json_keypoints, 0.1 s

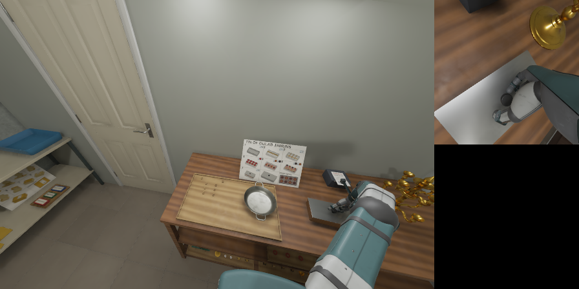R 575 -381 68, -11 59 -80, 14 -78 -61, 22, tips 14 17 124, 18 67 108, 6 40 64. Base. Camera 24 191 890, 76 16 -63, 21 -98 0
{"arm": {"points": [588.8, -452.0, 163.3, 572.0, -364.2, 80.5, 578.1, -397.1, 55.1], "thumb": [13.7, 16.7, 124.5], "index": [17.8, 67.2, 108.3], "middle": [5.6, 40.1, 64.1]}, "base": [0.0, 0.0, 0.000]}

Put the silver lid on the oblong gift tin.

{"arm": {"points": [588.5, -456.0, 175.5, 571.8, -368.6, 92.4, 577.8, -400.9, 67.5], "thumb": [13.6, 16.8, 124.5], "index": [18.1, 65.7, 107.4], "middle": [5.4, 40.5, 64.8]}, "base": [0.1, 0.0, -0.001]}
